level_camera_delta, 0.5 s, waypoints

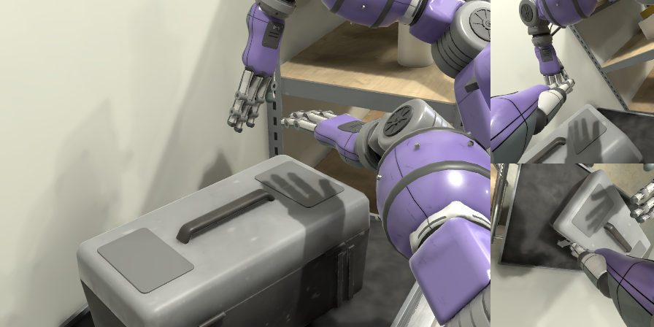R -50 382 1021, -70 52 48, 10 74 -66, 27, tips 55 104 75, 26 141 100, 4 150 106, -17 145 98. L 99 458 792, -20 91 37, 44 42 -79, 29, tips 56 -104 74, 27 -143 97, 4 -153 102, -18 -145 98. Camera 695, -3 48 88, 100 6 0

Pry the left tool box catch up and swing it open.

done
